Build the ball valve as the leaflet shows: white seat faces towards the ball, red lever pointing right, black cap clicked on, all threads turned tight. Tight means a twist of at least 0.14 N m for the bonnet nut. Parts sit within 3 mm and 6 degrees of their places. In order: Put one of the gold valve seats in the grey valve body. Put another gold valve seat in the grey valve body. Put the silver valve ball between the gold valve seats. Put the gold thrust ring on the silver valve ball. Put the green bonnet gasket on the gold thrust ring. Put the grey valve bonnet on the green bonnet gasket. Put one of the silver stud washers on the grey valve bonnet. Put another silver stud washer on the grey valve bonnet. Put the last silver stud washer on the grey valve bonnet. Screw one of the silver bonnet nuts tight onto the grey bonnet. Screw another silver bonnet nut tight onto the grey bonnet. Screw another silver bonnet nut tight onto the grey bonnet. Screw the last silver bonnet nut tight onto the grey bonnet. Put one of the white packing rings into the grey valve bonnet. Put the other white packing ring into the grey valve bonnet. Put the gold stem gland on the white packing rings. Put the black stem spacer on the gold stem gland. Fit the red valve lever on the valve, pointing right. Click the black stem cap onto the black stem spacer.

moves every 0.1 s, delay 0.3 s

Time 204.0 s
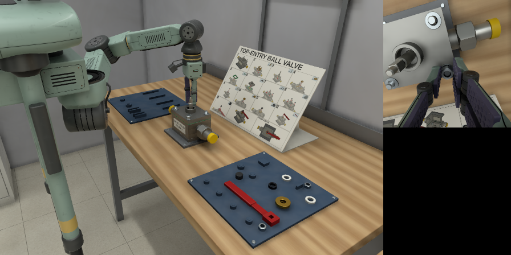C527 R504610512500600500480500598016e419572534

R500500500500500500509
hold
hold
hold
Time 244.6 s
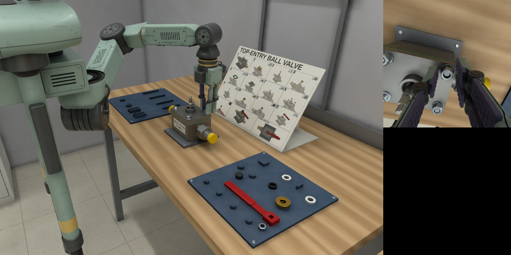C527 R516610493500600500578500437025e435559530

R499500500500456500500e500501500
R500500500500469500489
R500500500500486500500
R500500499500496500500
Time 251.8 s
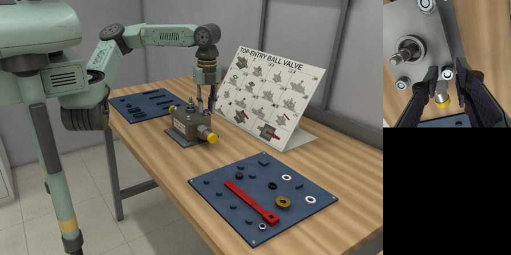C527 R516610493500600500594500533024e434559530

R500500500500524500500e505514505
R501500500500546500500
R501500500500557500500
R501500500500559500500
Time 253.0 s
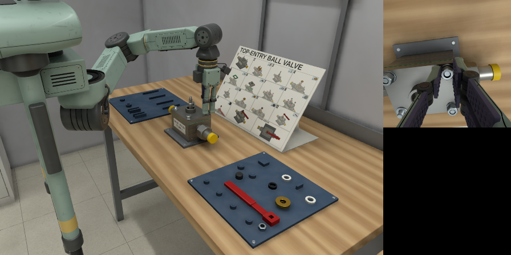C527 R516610492500600500531500405016e438567533

R500500499500557500500e500503501
R500500499500558500500e500500500
R500500499500558500500e501501500
R500500499500559500500e499497499
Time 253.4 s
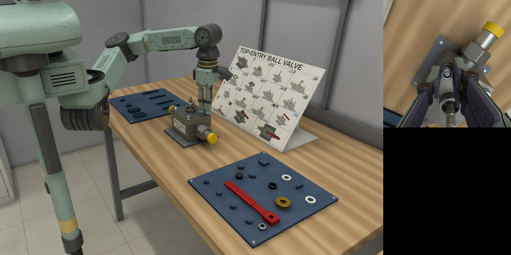C527 R516610492500600500447500415016e438568533

R499500499500557500500e500501500
R499500499500558500500e499499500
R499500499500557501500e500500500
R499500499500558501500e498498500
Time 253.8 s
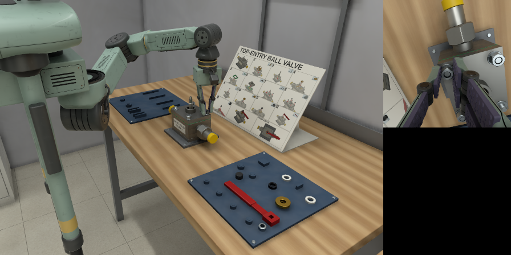C527 R516610492500600500401500485016e438568533

R499500500500558500500e499503501
R499500500500559500500e499500500
R499500500500557501500e502505501
R500500500500554501500
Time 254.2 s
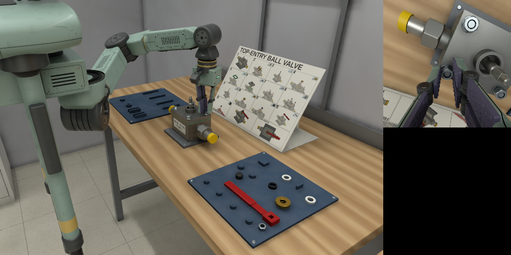C527 R516611492500600500425500566016e437568533

R500500500500534500500
R500500500500512500500
hold
hold
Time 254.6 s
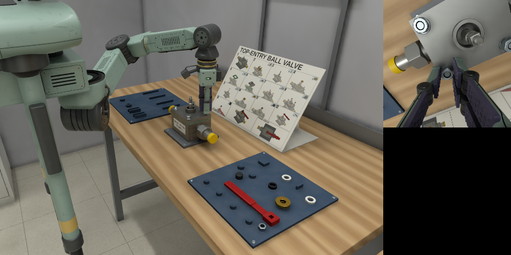C527 R516611492500600500500500600016e438571534

R500500499500500500509
hold
R500500500
hold
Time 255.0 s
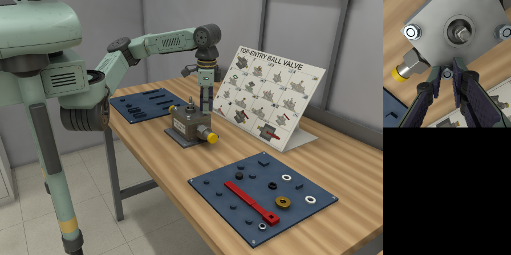C527 R516611492500600500511500599016e439572534

R500500500499496500500
R500500500499477500500
R500500500500457500500
R500500499501447500500e492476494
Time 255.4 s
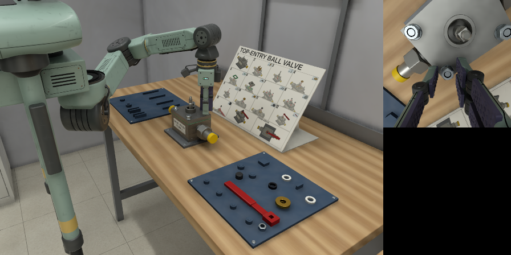C527 R516611492500600500511500599025e439572534

R500500499500445500500
R500500499500444500500
R501500500500445500500e496485495
R501500500500446499500e498494498
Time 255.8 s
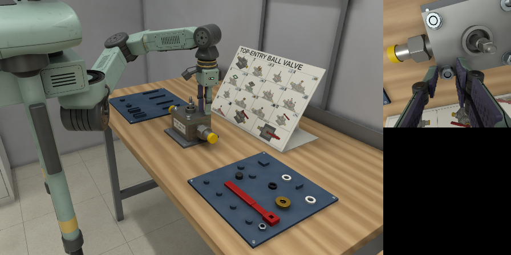C527 R516611492500600500459500591025e437566533

R501500500500445499500e500502501
R501500500500445500500e500498499
R501500500499446500500e501500500
R501499500500445500500e500499500
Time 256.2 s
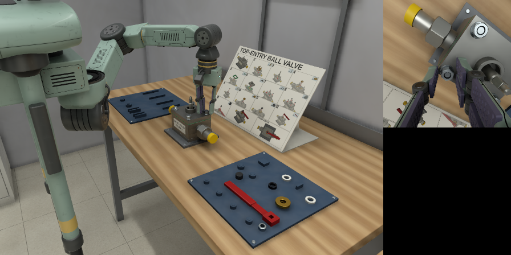C527 R516611492500600500405500532025e435559530

R501500500500446500500e501502501
R501500501500445500500e499499500
R500500501500445500500e499500500
R500500501500445500500e498497499
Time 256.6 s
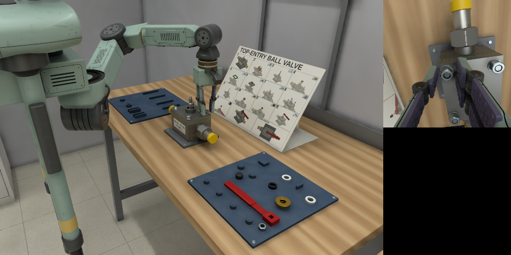C527 R516611492500600500412500452025e435559530

R500500501500445500500e499500500
R500500501500445500500e500503501
R500500501500446500500e500501500
R500500501500446500500e499499500
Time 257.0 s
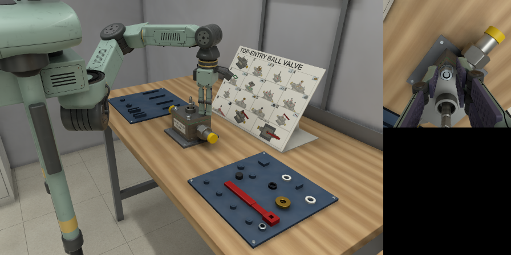C527 R516611492500600500476500403025e435559530

R499500501500446500500e499498499
R499500500500446500500e500503501
R499500500500445500500e499498499
R499500500500445500500e500500500
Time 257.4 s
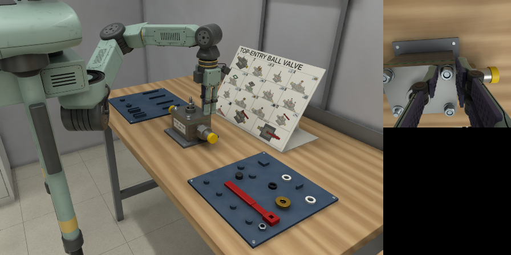C527 R516611493500600500555500417025e435559530

R499500500500448500500e500500500
R500500500500451500500e501505502
R499500500500460500486
R500500500500476500500
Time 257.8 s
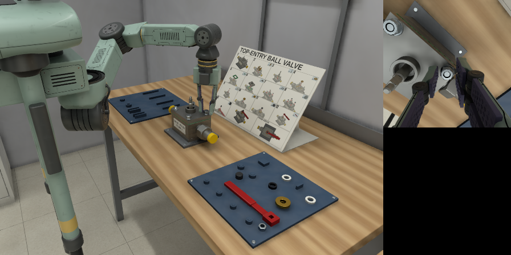C527 R516611493500600500598500483025e434559530

Re500499500
hold
hold
hold
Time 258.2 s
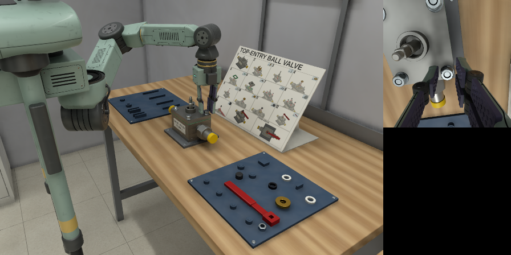C527 R516611493500600500592500539022e434558530

R500500500500504500500
R500500500500525500500
R501500500500547500500
R501500500500557500500
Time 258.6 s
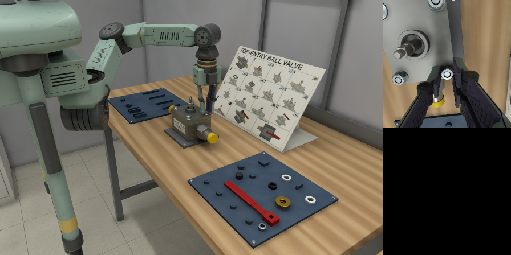C527 R516611493500600500592500540016e434559530

R501501500500559500500
R501501499500559500500e505509502
R501501499500560500500e501498499
R501501499500559500500e501498499
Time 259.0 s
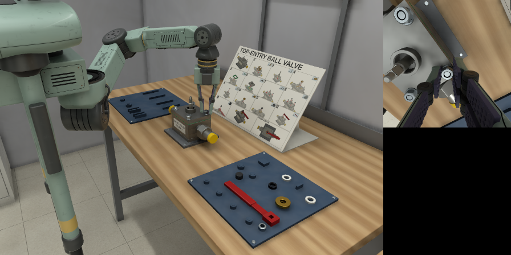C527 R516611493500600500599500483016e436565532

R501500499500558500500e501500500
R501500499500558500500e502504501
R501500498500559500500e501501500
R500500498500559500500e501501500
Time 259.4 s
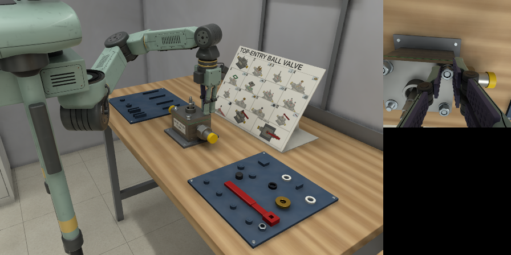C527 R516611493500600500549500413016e438567533

R500500498500560500500e499496499
R500500498500559500500e501501500
R500500498500559500500e500499500
R499500498500558500500e500500500
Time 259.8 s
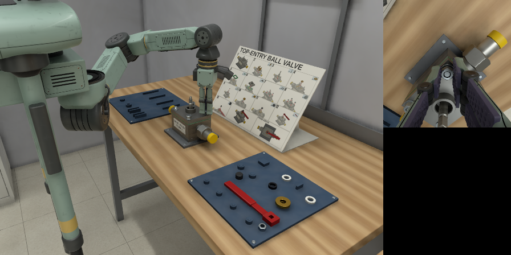C527 R516611492500600500464500407016e438568533

R499500499500558500500e498499500
R499500499500560501500e500503501
R499500499500560501500e500500500
R499500499499559501500e498498500
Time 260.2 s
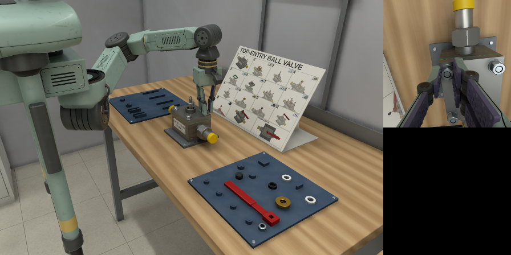C527 R516611492500600501405500468016e438568533

R499500499500557501500e498498500
R499500499500547500500
R499500499500538500500e499502501
R499500499500529500500e497492498
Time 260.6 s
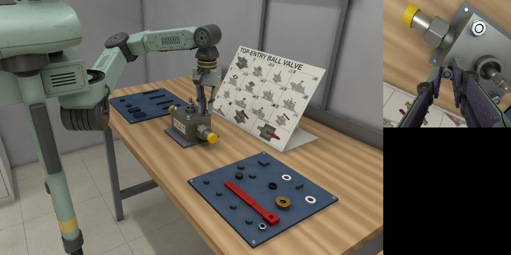C527 R516611492500600500416500555016e437568533

R499500500500523501500
R499500500500519501500
R499500499500517500500
R499500499500516500500
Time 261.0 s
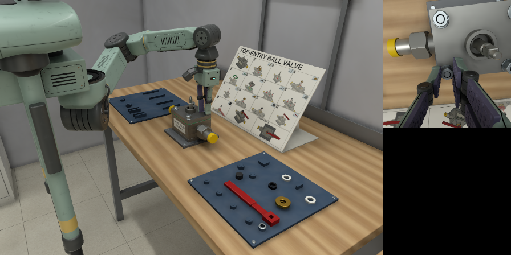C527 R516611492500600500462500592016e437567533

R500500500500514500500
hold
R500500499499503500500
R500500500500500500500
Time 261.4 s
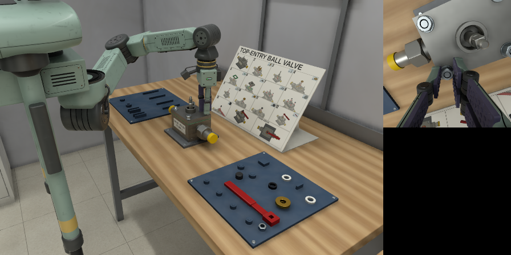C527 R515611492500600500486500599017e438570534

hold
hold
hold
hold
R500500500500500500510
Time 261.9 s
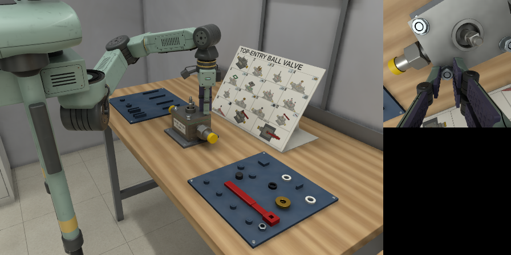C527 R515611492500600500492500600017e438571534

R500500500500500500509
hold
hold
hold
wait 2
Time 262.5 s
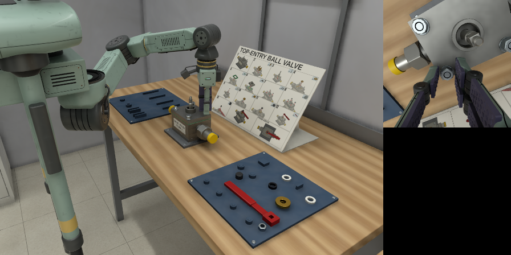C527 R515611492500600500492500600026e438571534

hold
R500493500
R500485498500499500500
R502483492500497500500
R504486484500495500500
R508491468500492500500
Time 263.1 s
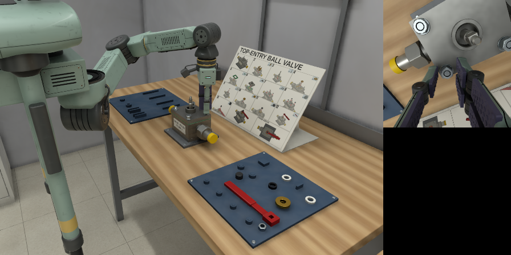C527 R515609492500600500492500600026e438570534

R511495455500489500495
R513499446500488500500
R514501443500488500500e537478480
R514503442499488500500e541485478
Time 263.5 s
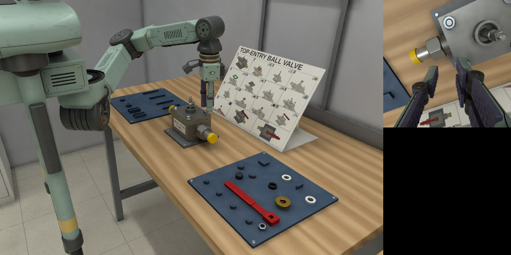C527 R518603482500600500483500598026e443565531

R514505442499488500500e546499479
R514506443499489499500e549505476
R514507441499488499500e550507472
R513507442499488500500e545501467
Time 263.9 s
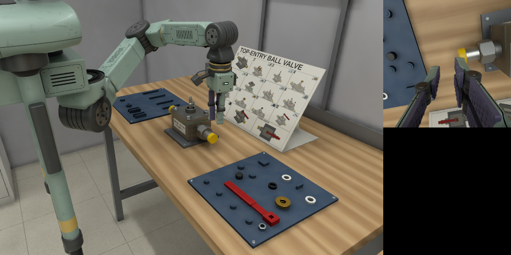C527 R524604457500600501465499594021e460556523

R514507443499489500500e544504463
R514507443500489499500e543509461
R514509443499488499500
R514510442499488499500
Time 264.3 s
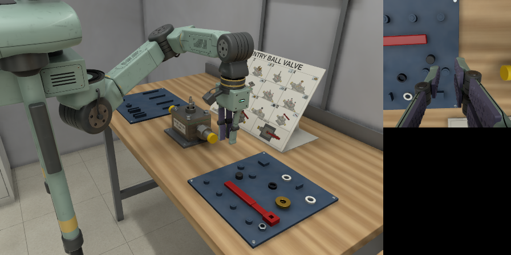C527 R530607432499600501449499586021e481557510

R514510442499488499500
R514511443499488499500e529511452
R514513446499488499500e527518453
R513518451499489500500
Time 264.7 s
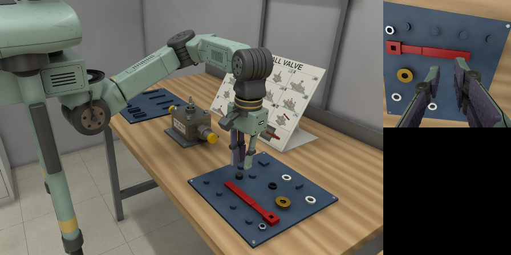C527 R536611406500600501434499575021e498559491

R511520459499491500500
R507521473499493499500
R504521487500495499500
R503518496
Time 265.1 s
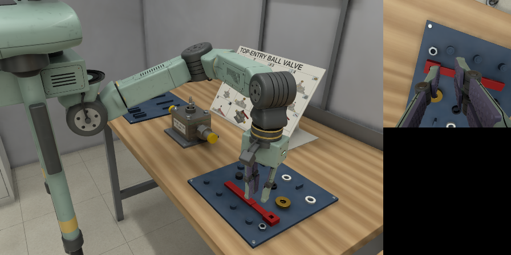C527 R542618384499600500422499563021e510564470

R502514500
R500508501
hold
hold
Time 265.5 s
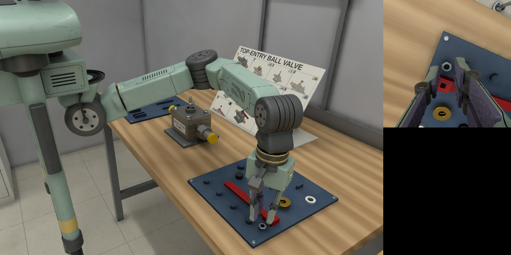C527 R543626378500600501419499558021e512567462

R501505500499499500505
R502510500
R501511500500499500500
R500510500
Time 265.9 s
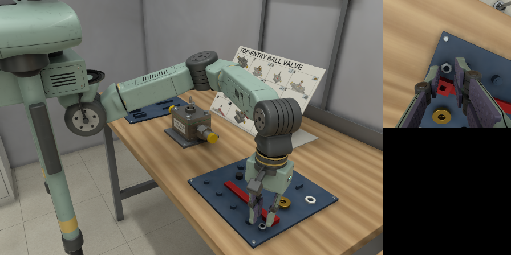C527 R543627378500600500419500558021e513568463

R500508500
R500506500
hold
R500501500
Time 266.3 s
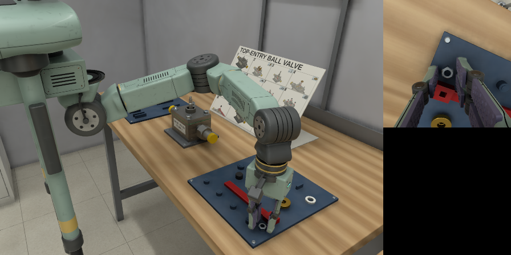C527 R544632378500600500418500557026e513570463

R500500500500500500488
hold
hold
hold
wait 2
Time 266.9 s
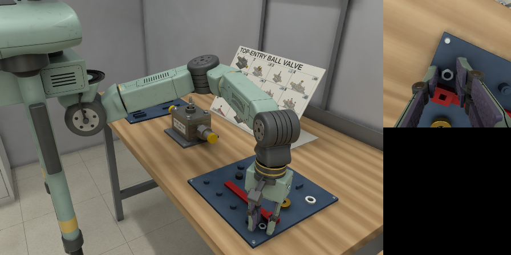C527 R544633378500600500418500557026e513571463

hold
hold
R500500500500500500497
hold
